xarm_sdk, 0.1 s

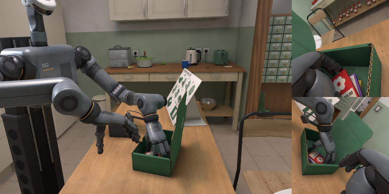R 529 -214 189, 8 11 -99, 62 78 13, 94, tips 17 -9 123, 29 101 125, 6 102 125, -18 102 121. L 585 -21 35, -1 0 -100, -69 72 1, 92, tips 17 8 123, 28 -98 126, 6 -102 125, -18 -102 121. Base. Camera 834 -729 522, -35 89 -30, 93 36 -3
right.set_servo_cartesian([528.7, -214.4, 189.5, 172.4, -0.4, 141.6])
right.set_gripper_position(831)
right.move_thumb(17.0, -8.6, 122.8)
right.move_index(28.6, 101.4, 124.7)
right.move_middle(5.6, 102.3, 124.6)
right.move_ring(-17.6, 102.2, 120.7)
left.set_servo_cartesian([585.1, -20.9, 35.1, 179.3, -0.3, -136.1])
left.set_gripper_position(814)
left.move_thumb(16.8, 8.4, 123.2)
left.move_index(28.2, -98.0, 126.0)
left.move_middle(5.6, -102.0, 124.7)
left.move_ring(-17.5, -101.5, 120.7)
base.move(0.0, 0.0, 0.0)

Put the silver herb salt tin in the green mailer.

right.set_servo_cartesian([528.6, -214.4, 189.5, 172.4, -0.4, 141.6])
right.set_gripper_position(832)
right.move_thumb(17.1, -9.2, 122.7)
right.move_index(28.7, 101.4, 124.7)
right.move_middle(5.6, 102.1, 124.6)
right.move_ring(-17.7, 102.4, 120.7)
left.set_servo_cartesian([585.5, -21.1, 76.6, 179.4, -0.3, -136.1])
left.set_gripper_position(819)
left.move_thumb(16.9, 8.6, 123.6)
left.move_index(29.0, -102.2, 124.8)
left.move_middle(5.6, -101.9, 124.7)
left.move_ring(-17.1, -101.8, 120.6)
